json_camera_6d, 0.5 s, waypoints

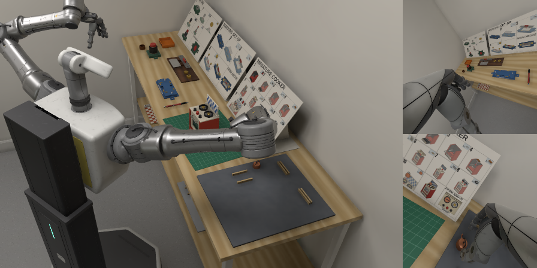R 232 82 1604, -7 72 69, 92 -23 32, 30, tips 13 18 134, 17 80 136, 6 47 80, -11 44 71. L -468 -424 1725, -3 78 63, -30 59 -75, 104, tips 9 10 133, 25 -112 135, 6 -113 135, -11 -113 131. Base. Camera 1148, 3 -78 -63
{"right": {"position": [0.232, 0.082, 1.604], "rotation": [-0.392, -0.659, 0.642, 0.918, -0.230, 0.324], "gripper": 0.030, "thumb": [0.013, 0.018, 0.134], "index": [0.017, 0.080, 0.136], "middle": [0.006, 0.047, 0.080], "ring": [-0.011, 0.044, 0.071]}, "left": {"position": [-0.468, -0.424, 1.725], "rotation": [0.953, 0.212, -0.217, -0.302, 0.593, -0.746], "gripper": 0.104, "thumb": [0.009, 0.010, 0.133], "index": [0.025, -0.112, 0.135], "middle": [0.006, -0.113, 0.135], "ring": [-0.011, -0.113, 0.131]}, "base": [0.000, 0.000, 0.000]}

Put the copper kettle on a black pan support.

{"right": {"position": [0.242, 0.098, 1.610], "rotation": [-0.393, -0.662, 0.638, 0.917, -0.230, 0.326], "gripper": 0.025, "thumb": [0.013, 0.023, 0.133], "index": [0.016, 0.074, 0.135], "middle": [0.006, 0.047, 0.079], "ring": [-0.011, 0.044, 0.070]}, "left": {"position": [-0.468, -0.424, 1.726], "rotation": [0.953, 0.212, -0.217, -0.302, 0.593, -0.747], "gripper": 0.104, "thumb": [0.009, 0.010, 0.133], "index": [0.025, -0.112, 0.135], "middle": [0.006, -0.113, 0.135], "ring": [-0.011, -0.113, 0.131]}, "base": [0.000, 0.000, 0.000]}
